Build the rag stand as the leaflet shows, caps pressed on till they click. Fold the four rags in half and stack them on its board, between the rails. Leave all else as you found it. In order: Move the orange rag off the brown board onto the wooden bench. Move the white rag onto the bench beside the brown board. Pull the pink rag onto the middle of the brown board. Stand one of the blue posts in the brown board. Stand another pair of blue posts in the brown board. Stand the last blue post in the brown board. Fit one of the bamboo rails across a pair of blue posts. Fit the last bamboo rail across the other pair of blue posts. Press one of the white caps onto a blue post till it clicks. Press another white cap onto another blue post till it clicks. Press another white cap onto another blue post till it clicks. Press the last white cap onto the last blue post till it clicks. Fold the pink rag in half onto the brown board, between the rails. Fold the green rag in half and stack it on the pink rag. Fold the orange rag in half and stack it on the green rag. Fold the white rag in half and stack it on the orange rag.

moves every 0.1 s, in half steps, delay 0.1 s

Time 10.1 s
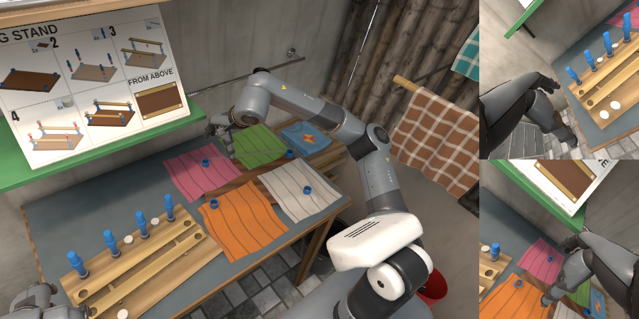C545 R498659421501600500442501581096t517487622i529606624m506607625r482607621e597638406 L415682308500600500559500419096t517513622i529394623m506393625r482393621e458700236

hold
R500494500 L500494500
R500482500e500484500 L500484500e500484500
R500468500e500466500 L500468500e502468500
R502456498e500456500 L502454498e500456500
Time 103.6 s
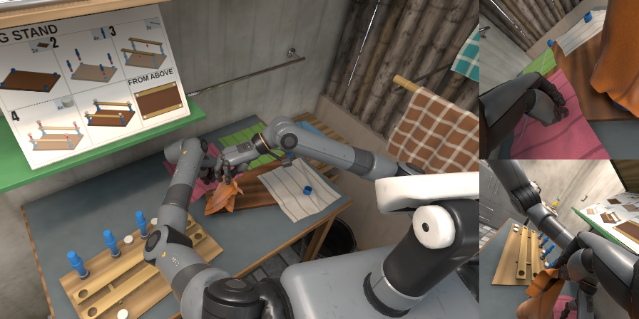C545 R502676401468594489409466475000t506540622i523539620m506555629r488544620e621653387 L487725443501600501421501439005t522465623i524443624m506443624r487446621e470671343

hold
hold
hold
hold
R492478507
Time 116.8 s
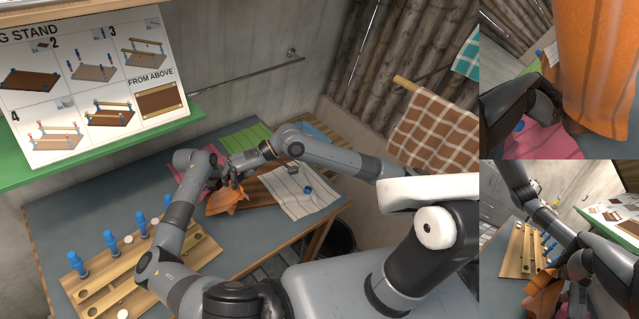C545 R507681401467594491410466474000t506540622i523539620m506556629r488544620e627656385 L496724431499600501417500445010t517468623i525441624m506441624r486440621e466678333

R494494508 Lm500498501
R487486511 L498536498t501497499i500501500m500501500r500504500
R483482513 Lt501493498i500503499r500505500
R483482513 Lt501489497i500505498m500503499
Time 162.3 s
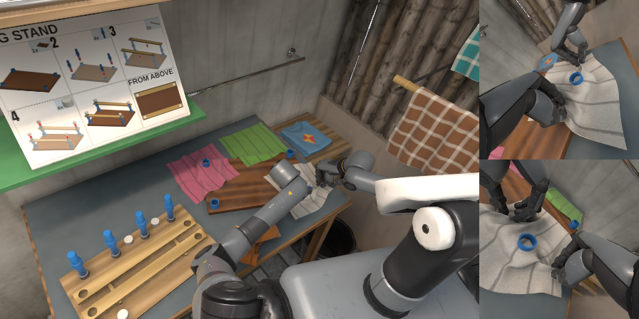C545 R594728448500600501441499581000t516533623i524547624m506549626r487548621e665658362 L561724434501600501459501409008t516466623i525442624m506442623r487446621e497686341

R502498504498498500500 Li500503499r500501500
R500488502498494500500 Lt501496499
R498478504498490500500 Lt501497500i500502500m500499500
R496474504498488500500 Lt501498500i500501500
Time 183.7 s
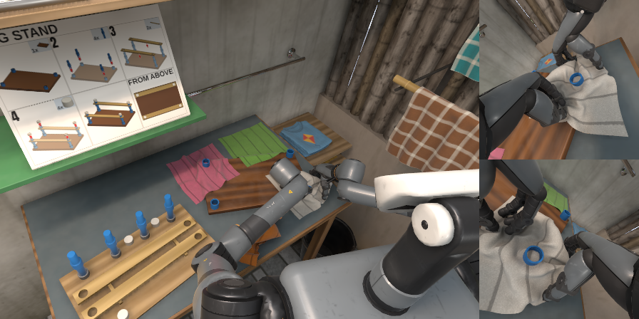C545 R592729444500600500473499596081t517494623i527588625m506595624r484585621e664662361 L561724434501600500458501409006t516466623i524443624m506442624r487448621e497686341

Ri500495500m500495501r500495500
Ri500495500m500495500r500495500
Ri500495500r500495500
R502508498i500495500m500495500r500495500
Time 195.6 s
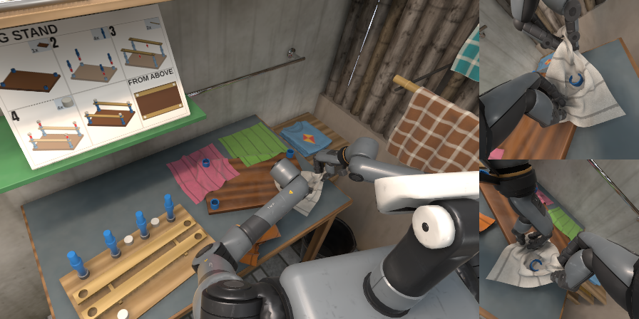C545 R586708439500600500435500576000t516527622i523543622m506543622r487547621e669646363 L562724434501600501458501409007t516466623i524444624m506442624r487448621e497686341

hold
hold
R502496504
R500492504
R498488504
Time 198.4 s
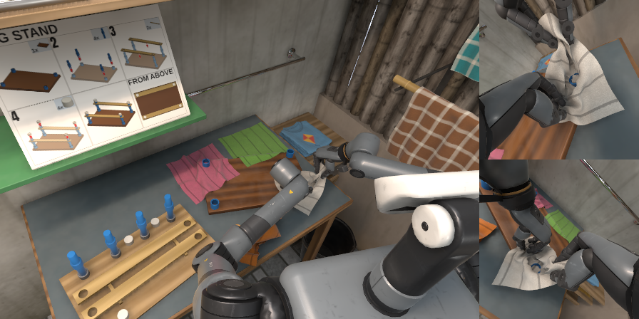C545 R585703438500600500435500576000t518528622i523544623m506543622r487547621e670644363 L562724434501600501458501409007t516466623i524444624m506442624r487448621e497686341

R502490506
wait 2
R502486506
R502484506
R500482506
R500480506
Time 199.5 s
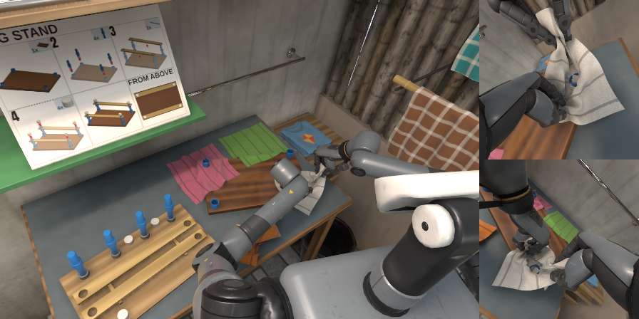C545 R585701438500600500435500576000t518528622i523545623m506543623r487547621e670643363 L562724434501600501458501409007t516466623i524444624m506442624r487448621e497686341

hold
R500488504
R500484504
R500482504e500484504
R500482504
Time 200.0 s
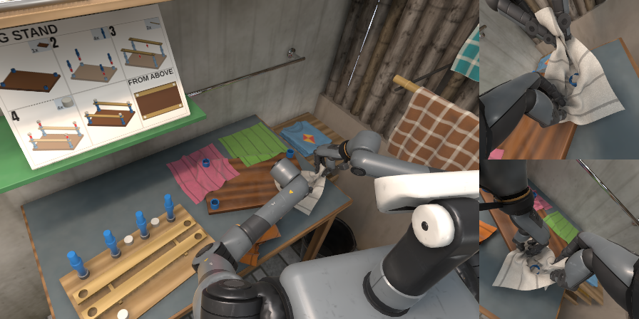C545 R585701438500600500435500576000t518528622i523545623m506543623r487547621e670643363 L562724434501600500458501409007t516466623i524444624m506442624r487448621e497686341

hold
hold
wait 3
R500486506
R500482506
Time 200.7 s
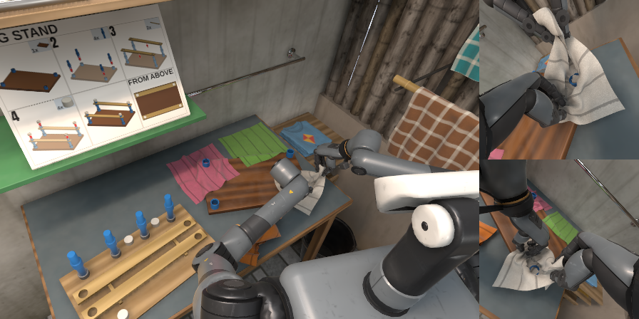C545 R585700438500600500435500576000t518528622i523545623m506543623r487547621e670641363 L562724434501600500458501409007t516466623i524444624m506442624r487448621e497686341

R500482504
R500484504
R500486504
hold
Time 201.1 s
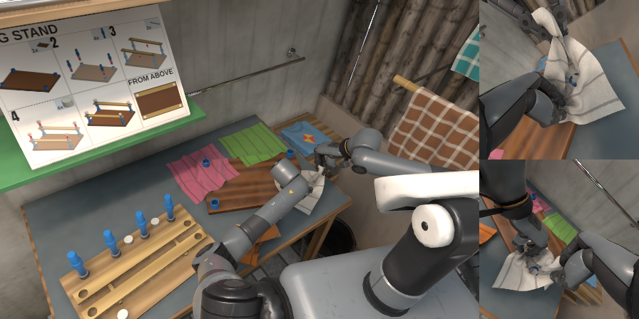C545 R584698438500600500435500576000t517528622i523546623m506543623r487547621e670641363 L562724435501600500458501409007t516466623i524444624m506442624r487448621e497686341

R502488504
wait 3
R500486504
R500482504
R500480502
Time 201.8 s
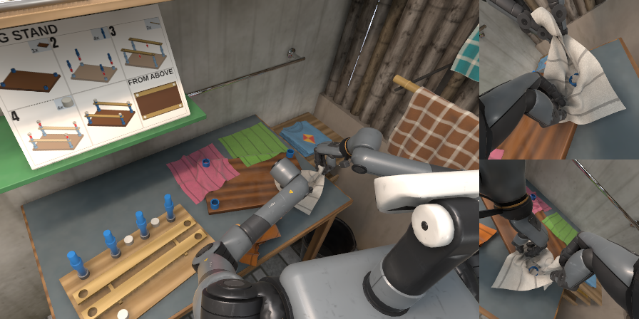C545 R584698438500600500435499576000t518528622i523546623m506543623r487547621e670641363 L562724435501600500458501409007t516467623i524444624m506442624r487448621e497686341

R500478502
hold
hold
hold
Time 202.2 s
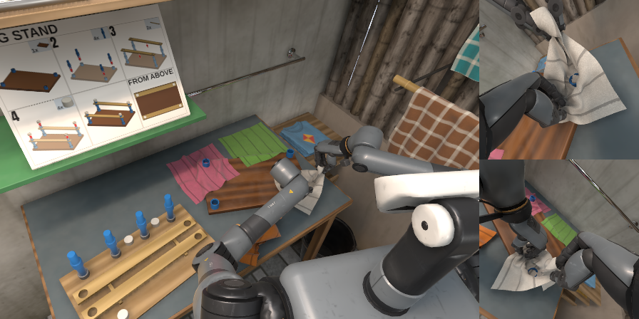C545 R584696438500600501435499576001t517527622i523546623m506543623r487547621e670640363 L562724435501600500458501409007t516466623i524444624m506442624r487448621e497686341

hold
R502492504
hold
hold
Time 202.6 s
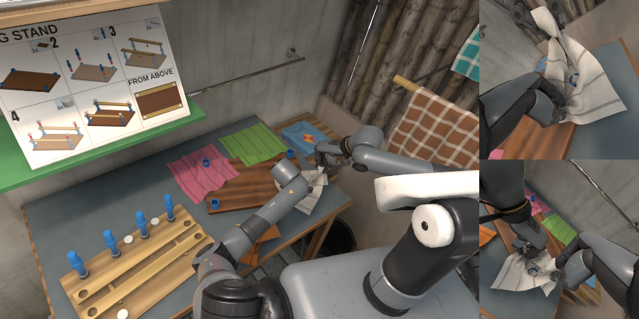C545 R584696438500600501435499576001t517528622i523546623m506544623r487547621e670640363 L562724435501600500458501409007t516466623i524444624m506442624r487448621e498686341

hold
hold
hold
R500488502
R498486500
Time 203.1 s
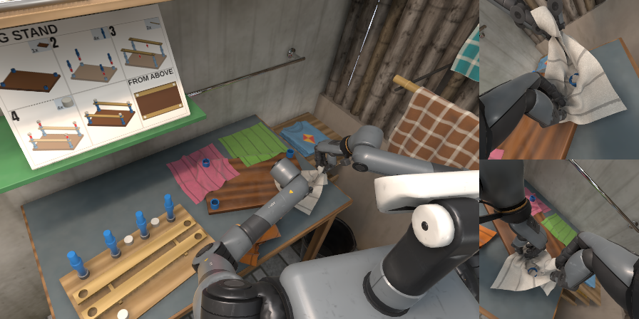C545 R584696438500600500435499576001t517528622i523546623m506544623r487547621e670640363 L562724435501600500458501409007t516466623i524444624m506442624r487448621e497686341

R498484500
R500484500
hold
hold
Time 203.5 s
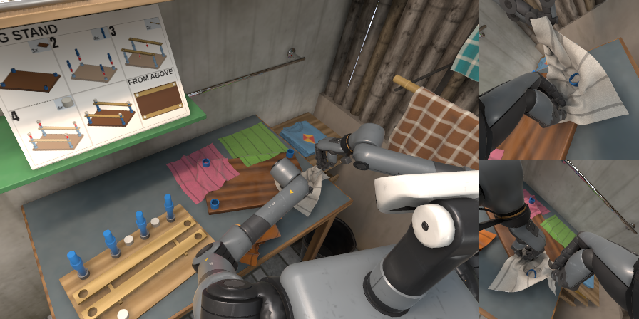C545 R584693438499600501435499576000t516531621i523543622m506541621r487547621e670639363 L562724434501600501458501409007t516466623i524444624m506442624r487448621e497686341

R500506504
hold
hold
hold
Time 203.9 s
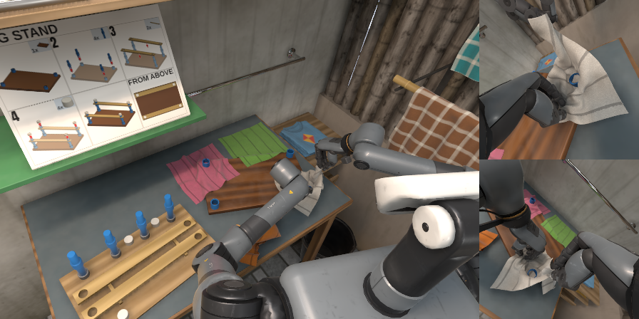C545 R584693437500600501435499576000t516532621i523543622m506541621r487547621e670639363 L562724434501600501458501409007t516466623i524444624m506442624r487448621e497686341

hold
hold
R500500504
R500496502
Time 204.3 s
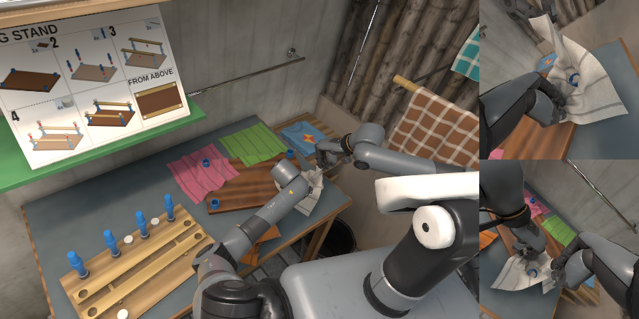C545 R584693437500600500435500576000t516532621i523543622m506541621r487547621e670639363 L562724434501600501458501409007t516466623i524444624m506442624r487448621e497686341

R500492502
R500492502
hold
R500498506
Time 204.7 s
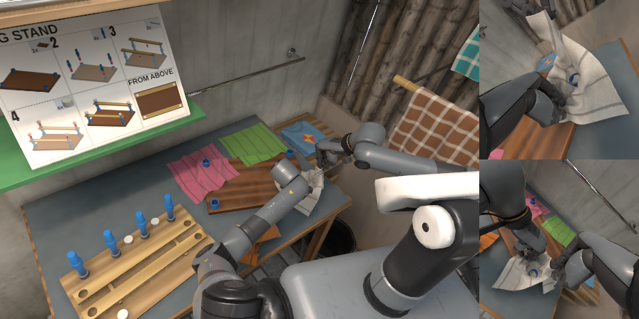C545 R584692436500600500435500576000t516532621i523543622m506541621r487547621e671638363 L562724434501600501458501409007t516466623i524444624m506442624r487448621e497686341

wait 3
R500494504
R498492502
R498490502
R498490502
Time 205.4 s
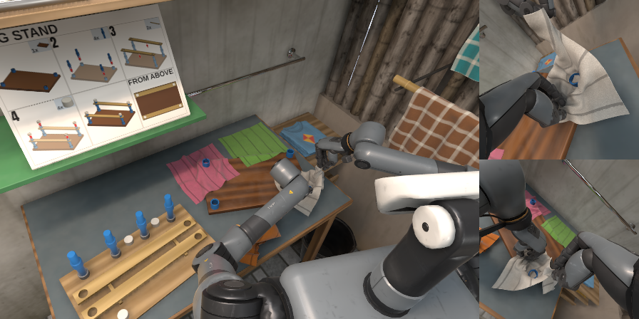C545 R583691436500600500435500576000t516532621i523543622m506541621r487547621e671638363 L562724434501600501458501409007t516466623i524444624m506442624r487448621e497686341

hold
hold
hold
R502506506i499493495m500502499r500504500
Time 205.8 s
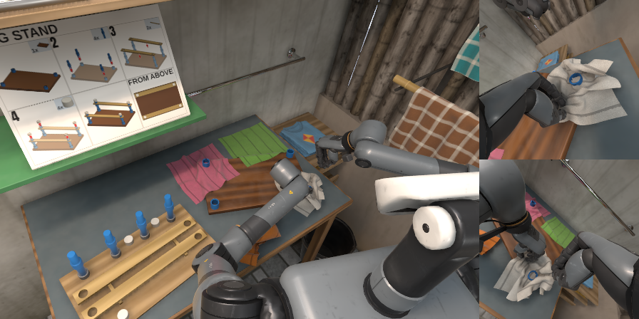C545 R583689435500600501435499576000t516533621i523542622m506541621r487547621e671637363 L562724434501600501458501409006t516466623i524444624m506442624r487448621e497686341

hold
L500504506500500500500
Rt503511496
hold
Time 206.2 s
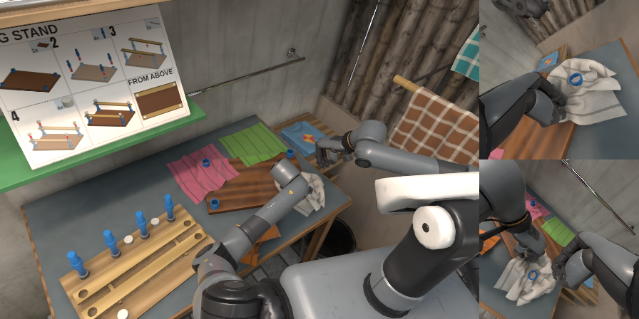C545 R583690436500600500435500576000t516535620i523543622m506544621r487551621e671637363 L562724434501600500458501409006t516466623i524444624m506442624r487448621e497686341

L500506498500500500500
hold
hold
R500506506500498500500t503509498i499493496m500501500r500502500 L500500500
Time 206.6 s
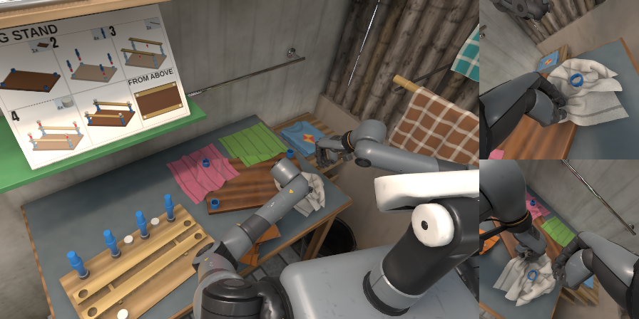C545 R583690436500600500435500576000t516535620i523544622m506544621r487551621e671637363 L562724435501600501458501409006t516466623i524444624m506442624r487448621e498686341

R498510508500494500500t502497502i501510503m500512504r499510501 L498492498e486492507
R496512508500492500500t501475505i503530506m500537506r498528502 L496482498e475482514
R495512510500490500500t500464503i504548503m500546503r497538500 L494472498500500500500e471478516
R493514512500488500500r497528499 L490472495t500501500i500496500m500498500r499493500e477484511
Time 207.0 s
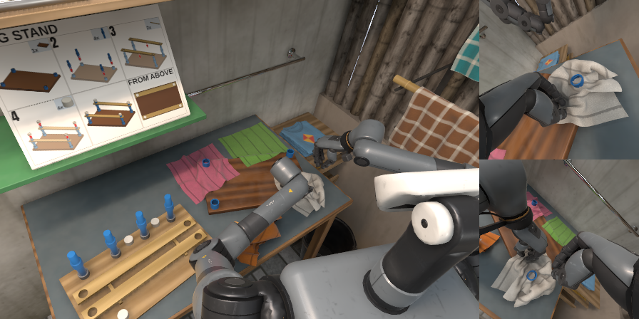C545 R583691437500600500432500573012t517529623i524555625m506559625r486563623e670638364 L562722435500600501458501409006t516465623i524444624m506442624r487448621e495684343

R493518512500488500500t500484499 L484476493
R493520514500490500500i501507498m500506499r499507499 L481482491498502500500r499493500
R489520515500490500500 L479486489498504500500
R487520515502492500500 L475488490500504502500
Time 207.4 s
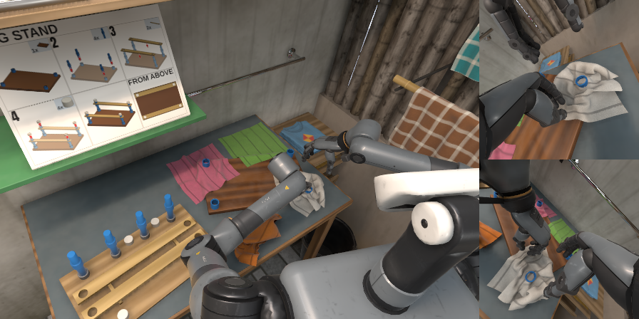C545 R581695440500600500426500567078t517499624i528594625m506593625r483592622e668640366 L559717433501600500458500409010t516466623i525440624m506440624r486442621e490682343

R485522513500492500500 L475492490500504500500
R487522513500494500500m500501500 L475496488498506500500
R485520513500496500500 L475496488
R483520511500496500500 L473496488500504500500
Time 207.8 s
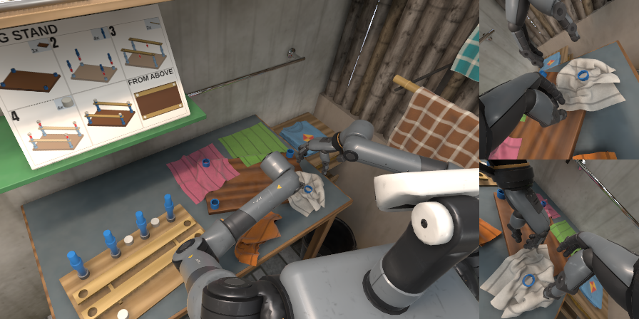C545 R578700443500600500422500563080t517498624i528595625m506595625r483594621e664643369 L553715431500600500454500411010t516466623i525440624m506440624r486440621e485682341

R483518511502496500500 L473496488500506500500
R483518511 L473496488500506500500
R483520511500498500500 L475496488500504500500
R483520513500498500500 L473498488500504500500
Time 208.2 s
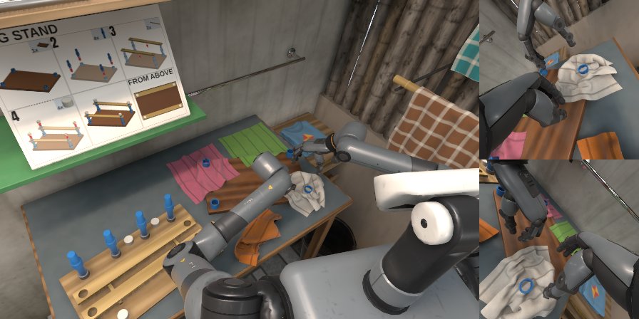C545 R575704446500600500420500561080t517498624i528595625m506595625r483595621e660647372 L547714428500600500451500413010t516466623i525440624m506440624r486440621e480682338

R481520513500496500500 L475496488500506500500
R483520511 L475496488
R483518511500498500500 L473496488498504500500
R483518511 L473496488498506500500
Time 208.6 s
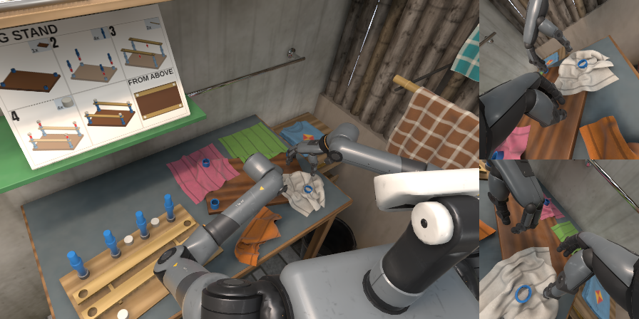C545 R571708449500600500419500559080t517498624i528595625m506595625r483595621e656650374 L541713426500600500448500414010t516466623i525440624m506440624r486440621e475682335

R483518511502496500500 L473496488500506500500
R483518511 L477498489500504500500
R487516509500498500500 L481498491500504500500
R490512505 L486498493
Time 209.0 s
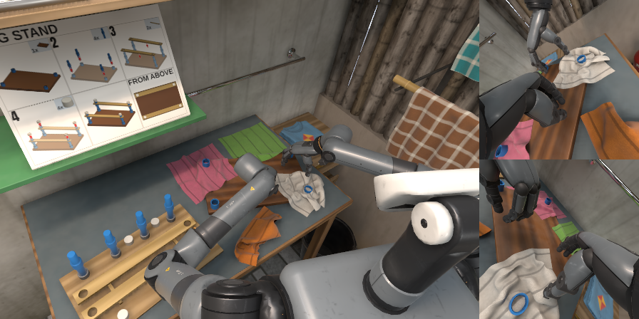C545 R567712451500600500418500557080t517498624i528595625m506595625r483595621e651652377 L536713423500600500445500416010t516466623i525440624m506440624r486440621e471682332

R494508504 L490498495
L494500498
hold
hold
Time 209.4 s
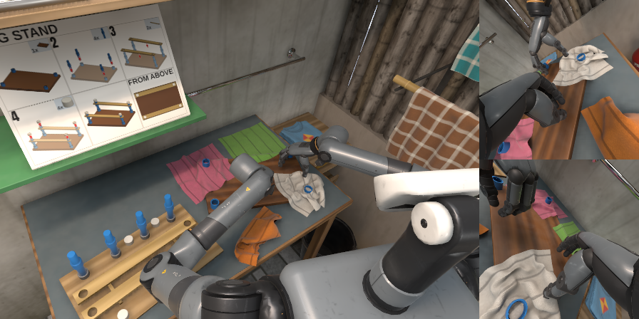C545 R566714452500600500418500557080t517498624i528595625m506595625r483595621e649653378 L533712422500600500444500417010t516466623i525440624m506440624r486440621e469682331

R500500500
Rt500502500i500496500m500498500r500499500
R498502498500498500500t500504500m500496500r500497500
R494502494500494500500
R491504489500492500500t500503500i500497500m500499499
R489506489500492500500t500511501i500493501m500497500
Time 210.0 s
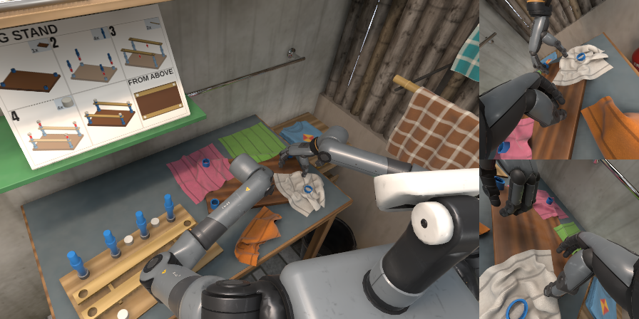C545 R565714452500600500416500555073t517502624i528591625m506592625r483592621e649653378 L533712422500600500444500417010t516466623i525440624m506440624r486440621e469682331

R489512489500492500500t500501500i500499500m500499500
R491518489500492502500t500498499i500503500
R495522492500494502500t500495499m500501500
R496522496
